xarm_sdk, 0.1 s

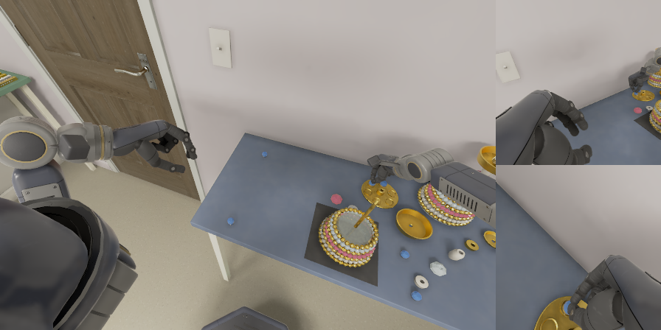R 669 -210 35, 0 0 -100, 98 18 0, 0, tips 16 39 123, 17 52 123, 7 44 74, -10 40 65, -22 39 59. L 342 262 283, 17 -54 -82, -94 17 -30, 19, tips 15 -30 124, 24 -64 125, 6 -64 125, -10 -40 66, -21 -40 59. Base. Camera 105 28 628, 60 23 -76, 36 -93 0
right.set_servo_cartesian([669.0, -209.7, 34.9, 179.9, 0.0, 100.1])
right.set_gripper_position(0)
right.move_thumb(15.6, 39.4, 122.6)
right.move_index(16.8, 51.9, 123.3)
right.move_middle(6.6, 43.9, 73.6)
right.move_ring(-9.7, 40.4, 65.2)
right.move_little(-21.6, 38.9, 59.4)
left.set_servo_cartesian([341.8, 262.3, 282.5, -159.7, -28.7, -110.1])
left.set_gripper_position(172)
left.move_thumb(15.1, -29.6, 123.9)
left.move_index(24.2, -63.8, 125.3)
left.move_middle(5.9, -64.2, 125.0)
left.move_ring(-9.7, -40.3, 65.8)
left.move_little(-20.9, -39.5, 59.1)
base.move(0.0, 0.0, 0.0)

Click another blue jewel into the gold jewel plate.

right.set_servo_cartesian([669.2, -209.7, 34.7, 180.0, -0.1, 100.1])
right.move_thumb(15.6, 44.3, 121.6)
right.move_index(16.8, 47.9, 122.3)
right.move_middle(6.6, 43.9, 71.6)
right.move_ring(-9.7, 40.4, 64.2)
right.move_little(-20.6, 38.9, 57.4)
left.set_servo_cartesian([342.1, 262.3, 282.3, -159.7, -28.7, -110.1])
left.set_gripper_position(173)
left.move_index(24.2, -64.2, 125.4)
left.move_ring(-9.7, -40.3, 65.9)
left.move_little(-21.5, -39.5, 58.5)
base.move(0.1, 0.1, 0.0)
